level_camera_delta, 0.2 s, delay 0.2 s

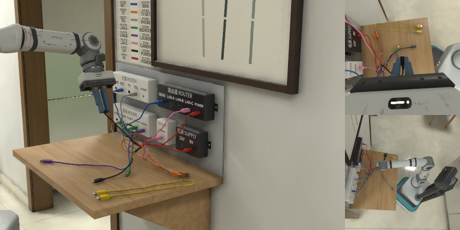R -220 355 1586, 28 87 -41, -83 0 -56, 10. Base. Camera 564, 0 23 97, 100 0 0

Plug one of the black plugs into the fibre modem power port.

R509493566499435498490 B500500500
